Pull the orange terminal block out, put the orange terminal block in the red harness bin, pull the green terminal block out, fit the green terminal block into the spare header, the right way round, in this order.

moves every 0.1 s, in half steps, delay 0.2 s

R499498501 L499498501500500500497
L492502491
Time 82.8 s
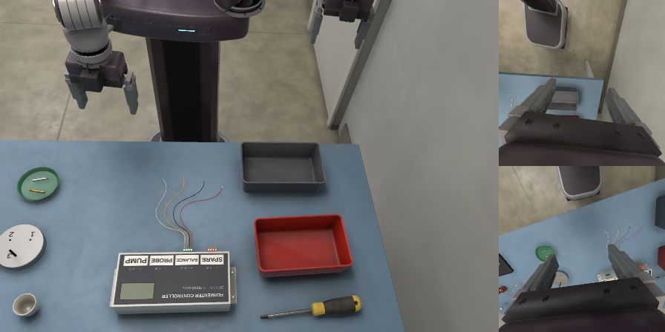C556 R438662392500600501600500493094e422559442 L560651440499600500600501493094e517545466

L483508475499500499494
L470516455497498500500
L458524433497498500494
L450530418497498500500
L445532412496496501493
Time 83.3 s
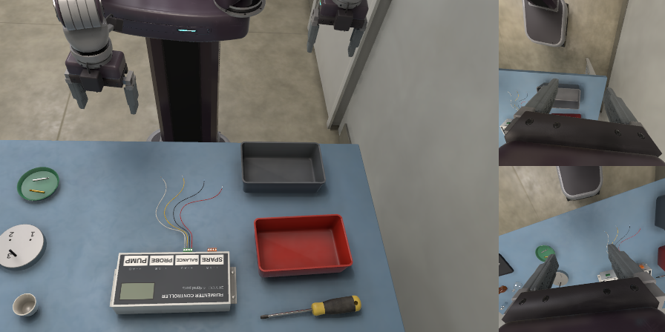C556 R438661392500600501600500493094e422559442 L553655428500600499600500494079e518545462

L443530411
L445530412496498501494
L443532411494498500500
L443532411493496501494
L443532411
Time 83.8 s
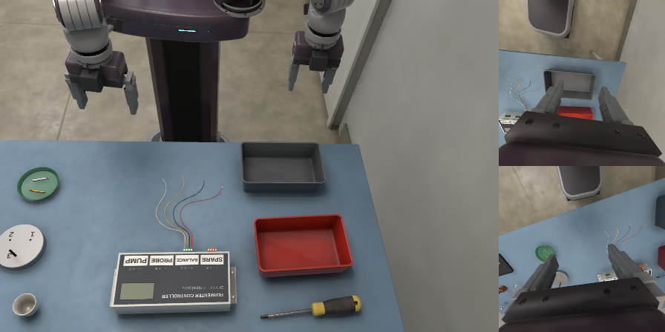C556 R438661392500600501600501493094e422559442 L540663408500600498600500497066e519550447

L445530412494496503493
L443530411
L445530410494498500494
L445532410494496500500
L443532411493496501493
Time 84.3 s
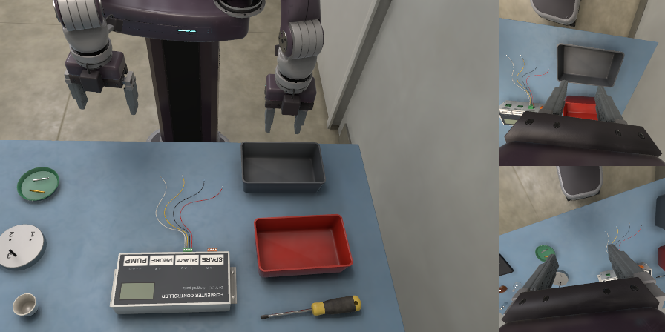C556 R438661392500600501600500493094e422559442 L526672384500600496600500499047e515559429

L445530412
L445530412496498501494
L446530411496496501500
L446532411494496500496
L448536412
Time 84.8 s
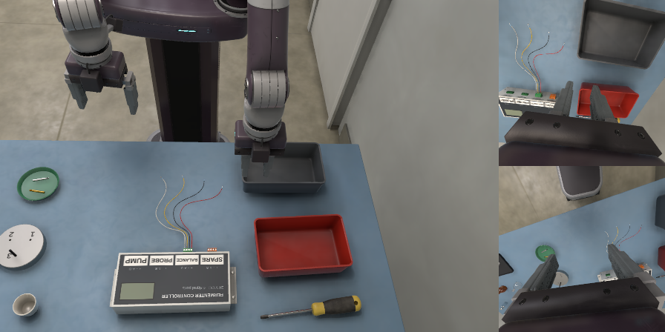C556 R438661392500600501600500493094e422559442 L511681361500600494600500503034e508572413

L447544415496498501500
L450550421496498501500
L455554430
L465548443
L474536459
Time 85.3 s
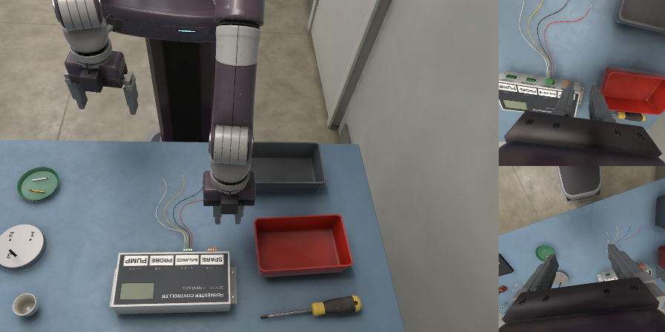C556 R438661392500600501600500493094e422559442 L497695338501600492600500504030e501593400

L487520477
L495506491
hold
hold
hold
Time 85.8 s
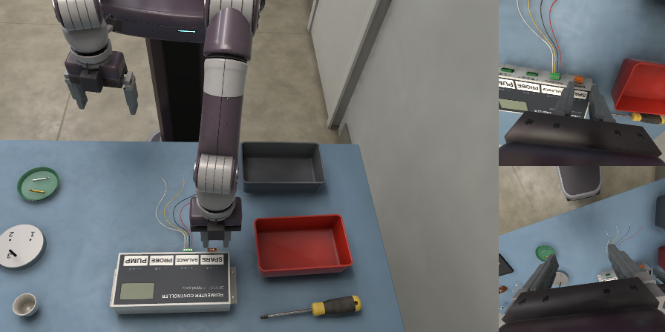C556 R438661392500600501600500493094e422559442 L495699334500600491600500504030e499602397

hold
hold
L500496503
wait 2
L498500504
L494514508
L488530511
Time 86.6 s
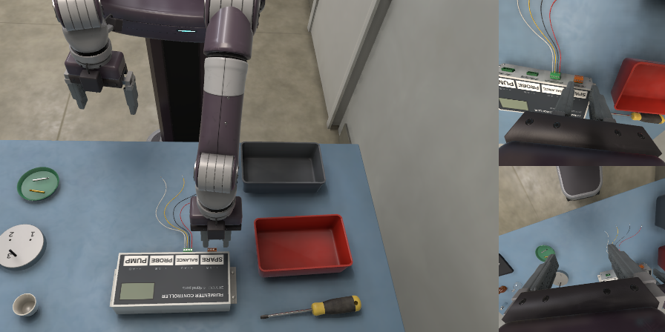C556 R438661392500600501600500493094e422559442 L495699334500600491600500504030e499602397

L488542511
L493544507
L497542506500498500500
L498534504
L500520503
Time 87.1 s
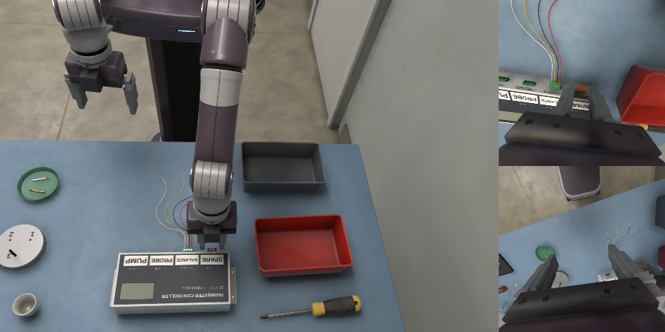C556 R438661392500600501600500493094e422559442 L493708336500600491600500504030e498608396

hold
hold
L500496503500500500470
hold
hold
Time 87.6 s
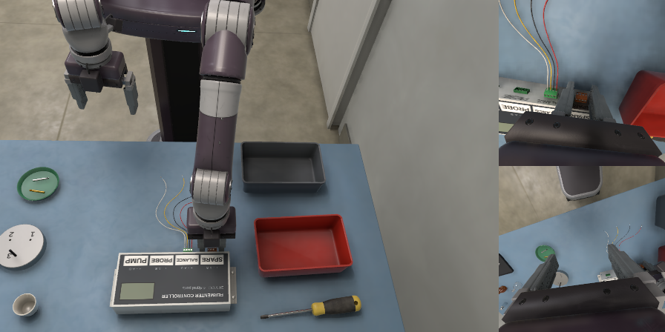C556 R438661392500600501600500493094e422559442 L493712336501600491600500505027e498611396

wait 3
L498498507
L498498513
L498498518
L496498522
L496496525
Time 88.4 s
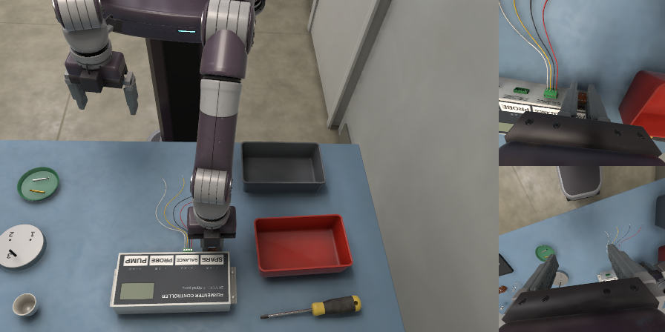C556 R438662391500600501600500493094e422559442 L493712336501600490600500505019e498609396

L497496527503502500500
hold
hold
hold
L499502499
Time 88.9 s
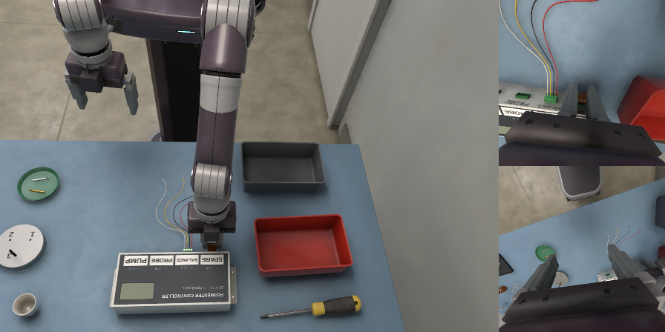C556 R438661392500600501600500493094e422559443 L493711340500600491600500505019e497607397

hold
hold
R500498506 L500480506
L501460507
L510438508
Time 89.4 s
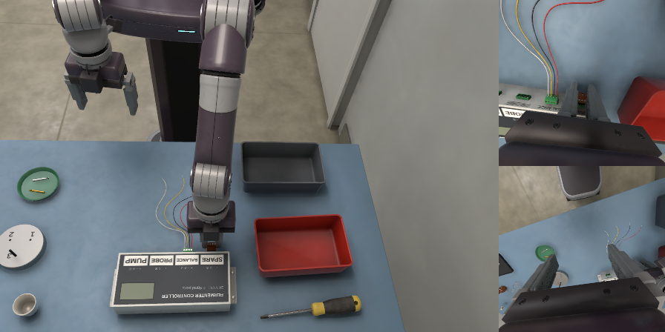C556 R438662391500600501600500493094e422559442 L493711339500600491600500505019e497606397

L522428507
L551440508506500500500
L579464510508500500500
L596488508508498500500
L600500506507498499500
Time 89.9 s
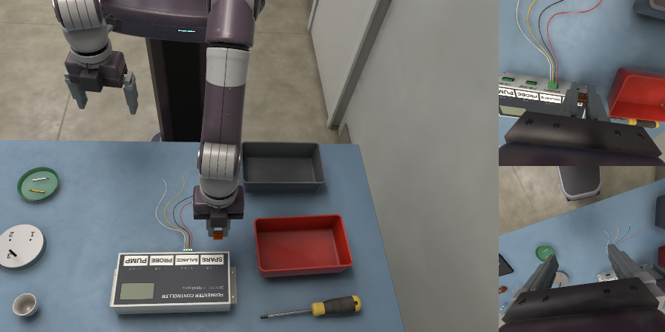C556 R438662392500600501600500493094e422559442 L500697341500600493600500505019e504595400

L595506506507500499500
L585506507507500499500
L565504506504500499500
L542500505
L520500504501500499500
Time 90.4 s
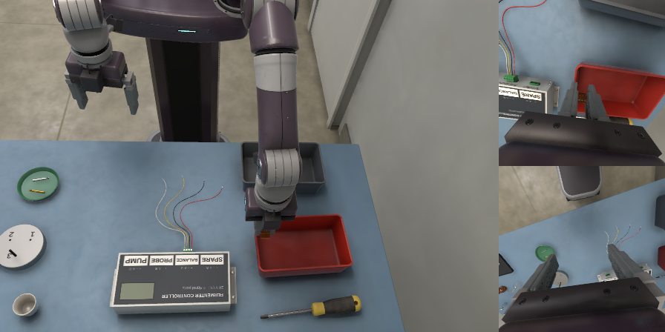C556 R438662392500600501600500493094e422559442 L524698341499600499600501505019e517600399

hold
hold
hold
hold
hold
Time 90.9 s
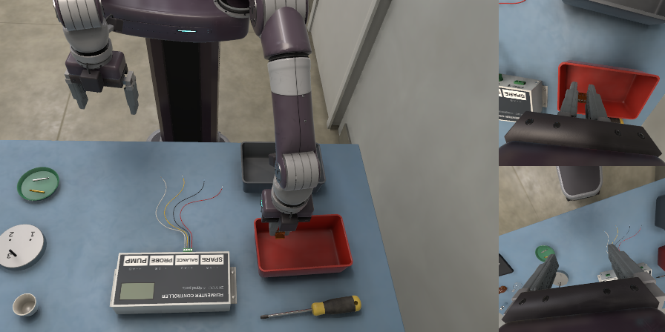C556 R438662392500600501600500493094e422559442 L528698342500600500600500505019e518601399

L497496503
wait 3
L499512501
L499530501
L499550501
L499562501
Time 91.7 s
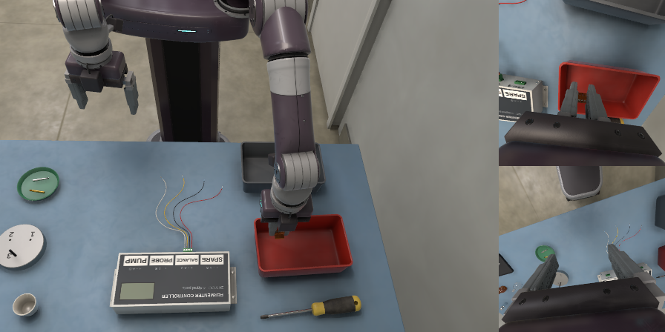C556 R438662392500600501600500493094e422559442 L528700342500600500600500505019e518604398

L499560501
L499550501
L500534503
L500522503499500499511
hold
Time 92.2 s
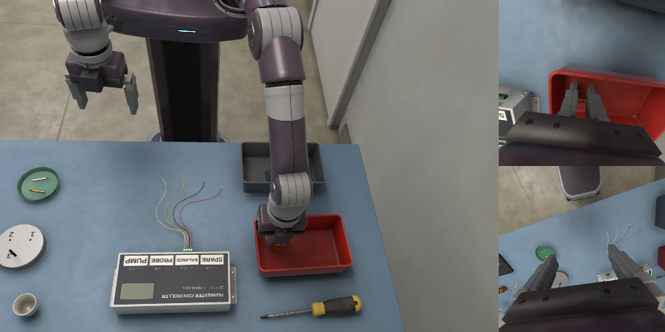C556 R438662392500600501600500493094e422559442 L528715342500600501600500505019e518615396

L499500501
hold
hold
hold
L497494503
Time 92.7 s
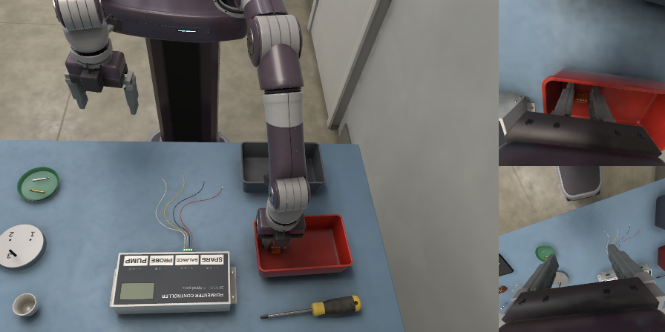C556 R438662392500600501600500493094e422559442 L528717342500600500600500505030e518616396

L497478503
L497454503
L497426503
L490410501
L459422497497500500500
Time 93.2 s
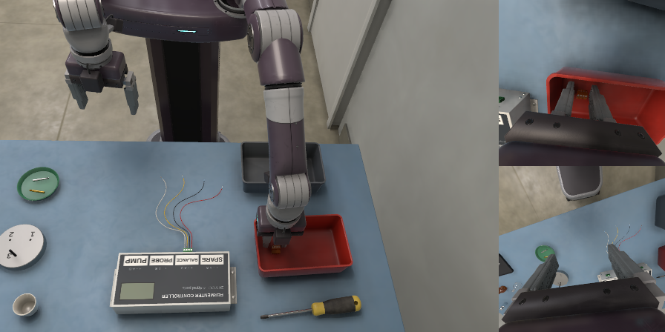C556 R438662392500600501600500493094e422559442 L528711342500600500600500505030e518609397

L425446492496500501500
L400474488494500500500
L392492485494500500500
L389502485493500501500
L389502485493500501500
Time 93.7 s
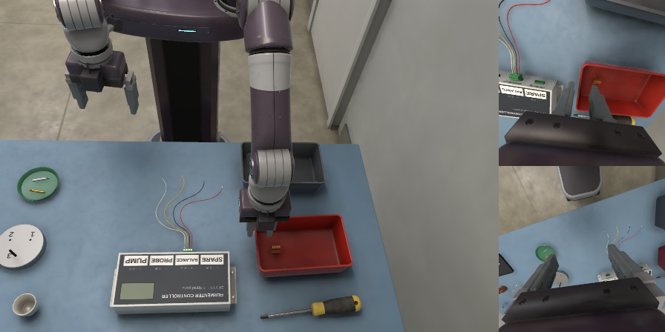C556 R438662392500600501600501493094e422559442 L512697339501600496600499505030e507599399

L393502486493500501500
L402502487
L423500489
L448500493
L475500499
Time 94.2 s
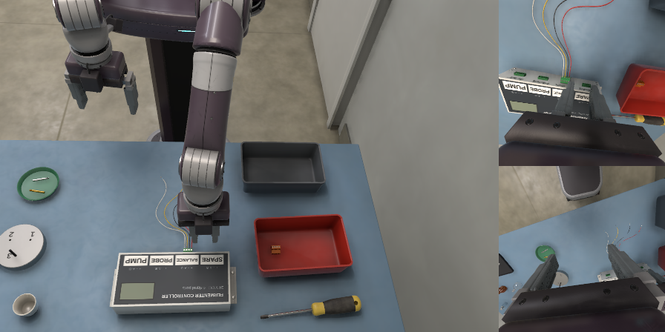C556 R438662392500600501600500493094e422559442 L485698335501600492600500505030e492602398

L493500501
L501496501497500500500
L501496501
hold
hold
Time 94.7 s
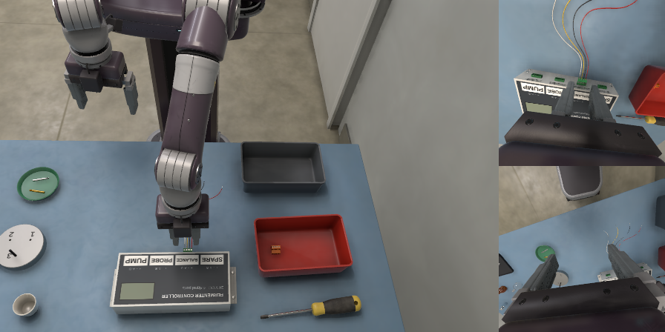C556 R438662392500600501600500493094e422559442 L480698335501600491600500505030e490603398

hold
hold
L503498503
hold
L501498501
hold
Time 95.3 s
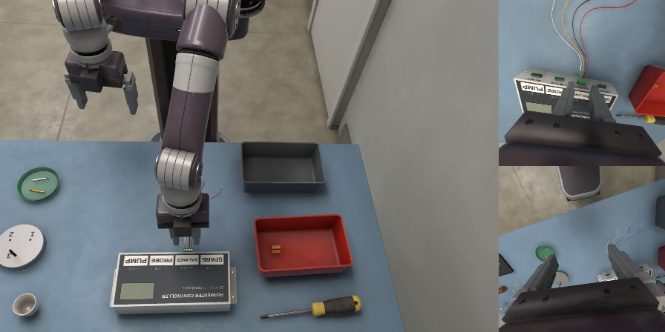C556 R438662392500600501600500493094e422559442 L480698335501600491600500505030e490603398

hold
L500516506
L498536507
L498548507
L500548503
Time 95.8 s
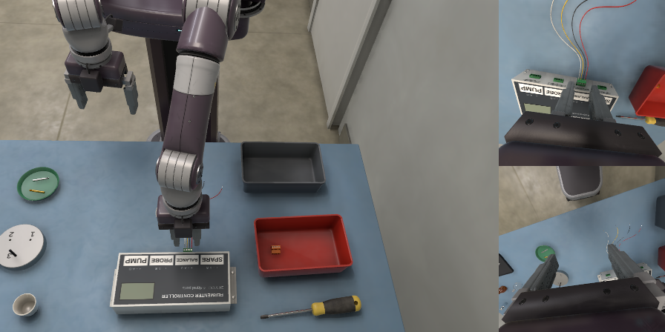C556 R438662392500600501600500493094e422559442 L480702335501600491600500505030e490605398

L501544504
L500534503
L500518503
hold
hold
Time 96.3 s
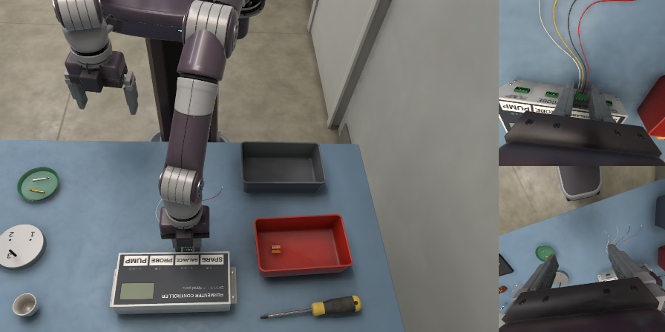C556 R438662392500600501600500493094e422559442 L480712335501600491600500505030e490613397

L500498503500500500470
hold
hold
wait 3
L500498508
L498498513
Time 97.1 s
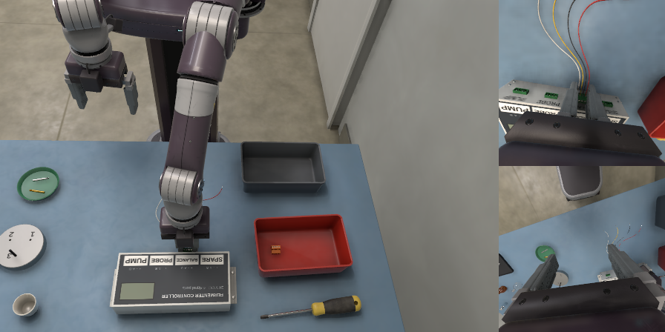C556 R438662392500600501600500493094e422559442 L480712336501600491600500505019e490613397

L498498518
L499498523
L497498527
L497498527
hold
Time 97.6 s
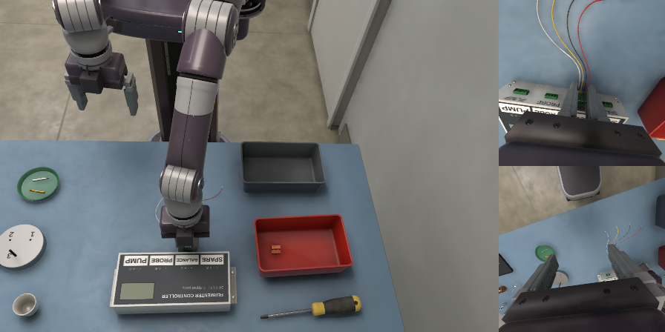C556 R438662391500600501600500493094e422559443 L480712336501599489600500505019e490610397

hold
hold
hold
L500500500
hold
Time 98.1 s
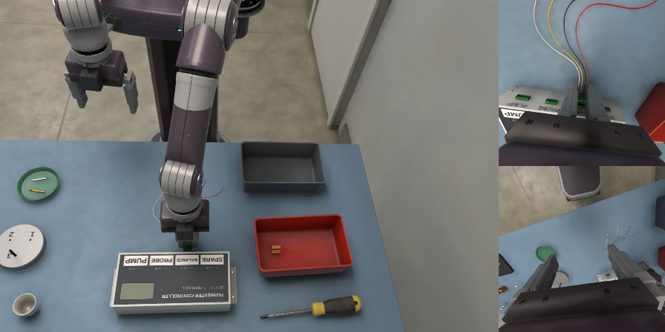C556 R438662392500600501600500493094e422559442 L480712339501600491600500505019e490610397

L501496504
L511496506
L525498507
L542498508
L553498508
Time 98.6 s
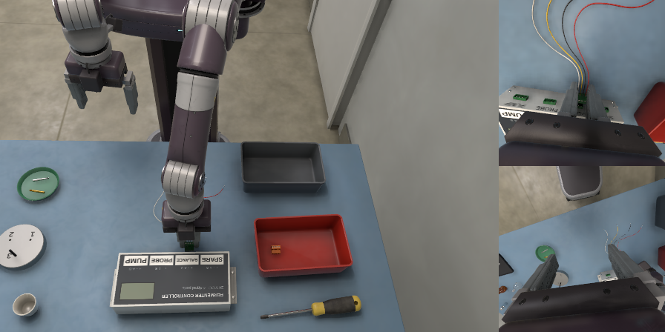C556 R438662392500600501600500493094e422559442 L483712340501600491600500505019e491609397

L549498504
L537498499
L521498500500500500500
hold
hold
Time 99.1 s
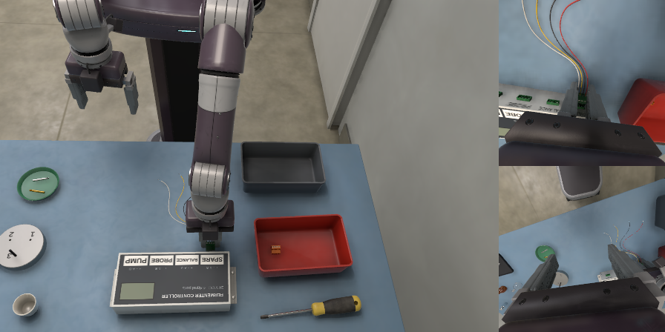C556 R438662392500600501600500493094e422559442 L493712340500600491600500505019e497608397

hold
hold
hold
L500498497
L500496494
L500496492
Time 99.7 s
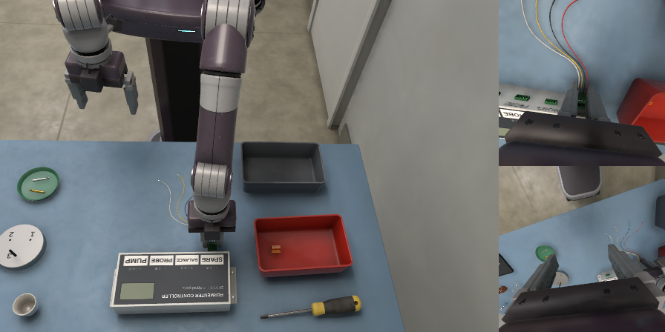C556 R438662392500600501600500493094e422559442 L493712339500600491600500505019e498608397

L500498492
L501500489
L501498486
L501498486
hold
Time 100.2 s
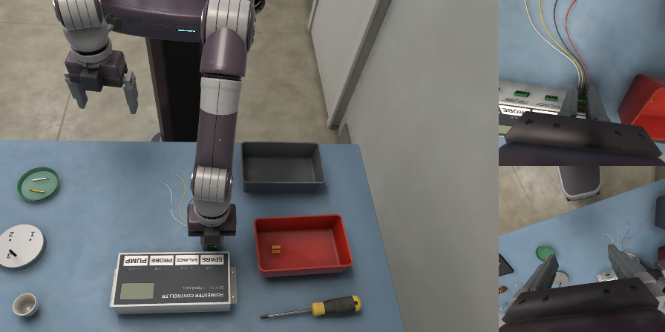C556 R438661392500600501600500493094e422559442 L493712337500600492600500505019e498611396

hold
hold
L501498483
L501498477
L501498475
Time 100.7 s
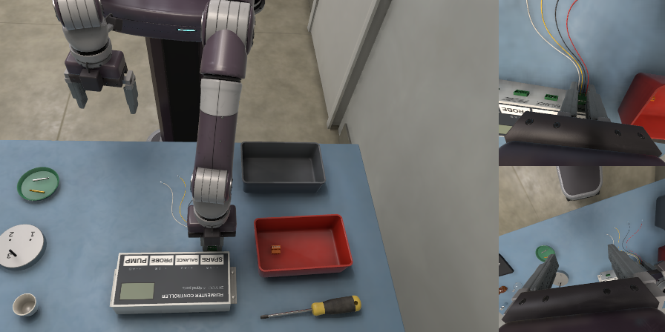C556 R438661392500600501600500493094e422559442 L493712337500600493600500505019e498612396

L503498473
hold
hold
L502498485
L502498493
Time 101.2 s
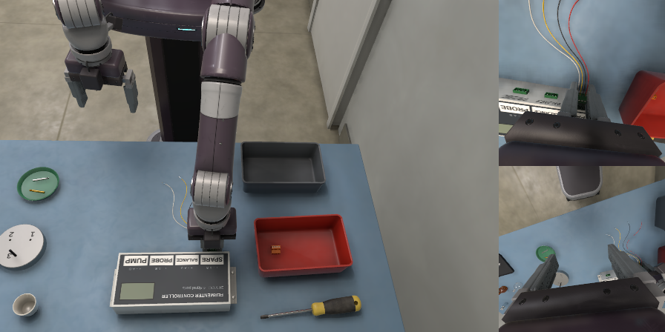C556 R438661393500600501600500493094e422559442 L493712336500600493600500505019e498614396

L500498500
L500498506
hold
R498498504
hold
